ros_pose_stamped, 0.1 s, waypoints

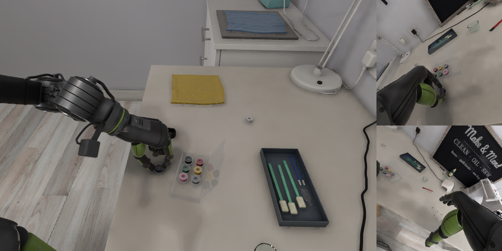R 398 -56 215, 0 0 -100, 100 0 0, 96, tips 15 -12 123, 21 106 124, 4 106 125, -13 107 122, -28 104 102. L 478 244 20, 10 1 -99, -98 -18 -10, 5, tips 15 -33 125, 15 -62 126, 6 -44 69, -10 -40 61, -21 -39 56. Camera 544 -120 465, 0 75 -66, 100 1 2
right_pose: {position: {x: 0.3978, y: -0.0558, z: 0.2150}, orientation: {x: -0.708, y: -0.707, z: 0.001, w: 0.000}}
right_gripper: {position: 0.0960}
right_thumb: {thumb_x: 0.0149, thumb_y: -0.0120, thumb_z: 0.1231}
right_index: {index_x: 0.0211, index_y: 0.1056, index_z: 0.1242}
right_middle: {middle_x: 0.0039, middle_y: 0.1063, middle_z: 0.1253}
right_ring: {ring_x: -0.0125, ring_y: 0.1067, ring_z: 0.1216}
right_little: {little_x: -0.0282, little_y: 0.1044, little_z: 0.1022}
left_pose: {position: {x: 0.4784, y: 0.2442, z: 0.0204}, orientation: {x: -0.766, y: 0.640, z: -0.035, w: 0.037}}
left_gripper: {position: 0.0051}
left_thumb: {thumb_x: 0.0150, thumb_y: -0.0330, thumb_z: 0.1247}
left_index: {index_x: 0.0152, index_y: -0.0619, index_z: 0.1257}
left_middle: {middle_x: 0.0064, middle_y: -0.0441, middle_z: 0.0693}
left_ring: {ring_x: -0.0097, ring_y: -0.0402, ring_z: 0.0613}
left_little: {little_x: -0.0213, little_y: -0.0394, little_z: 0.0558}

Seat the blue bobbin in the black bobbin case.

right_pose: {position: {x: 0.3980, y: -0.0560, z: 0.2150}, orientation: {x: -0.708, y: -0.707, z: 0.001, w: 0.000}}
left_pose: {position: {x: 0.4784, y: 0.2541, z: 0.0404}, orientation: {x: -0.766, y: 0.640, z: -0.035, w: 0.037}}
left_gripper: {position: 0.0000}
left_thumb: {thumb_x: 0.0151, thumb_y: -0.0394, thumb_z: 0.1231}
left_index: {index_x: 0.0156, index_y: -0.0555, index_z: 0.1240}
left_middle: {middle_x: 0.0063, middle_y: -0.0440, middle_z: 0.0696}
left_ring: {ring_x: -0.0098, ring_y: -0.0403, ring_z: 0.0615}
left_little: {little_x: -0.0210, little_y: -0.0394, little_z: 0.0559}
